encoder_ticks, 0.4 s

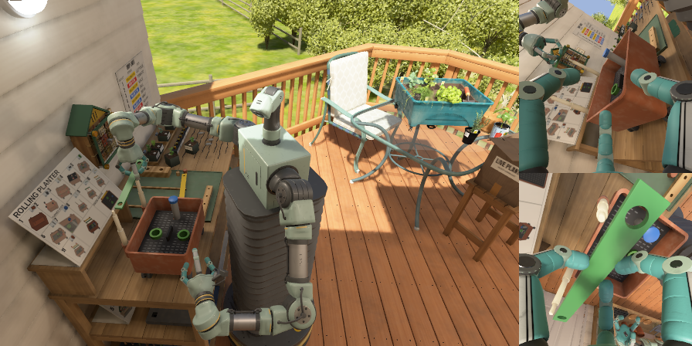R joints 98 41 -77 93 -135 139 29, 513 -241 1214, -1 -1 -100, -88 47 0, 30, tips 0 -28 133, 16 11 132, -19 12 131. L joints 17 44 -20 98 -72 91 130, 391 155 1076, -11 -99 0, -86 10 -50, 67, tips 0 42 146, 36 -21 147, -36 -21 146. Torso joints 488. Base. Camera 478 867 1999, -34 -72 -61, -91 42 1
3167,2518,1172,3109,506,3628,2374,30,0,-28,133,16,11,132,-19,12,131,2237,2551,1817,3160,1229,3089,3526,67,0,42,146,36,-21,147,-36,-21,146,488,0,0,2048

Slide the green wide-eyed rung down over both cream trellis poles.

3165,2509,1175,3099,505,3622,2377,15,0,-20,129,15,3,130,-19,7,130,2237,2551,1817,3159,1229,3089,3526,67,0,42,146,36,-21,147,-36,-21,146,488,0,0,2048
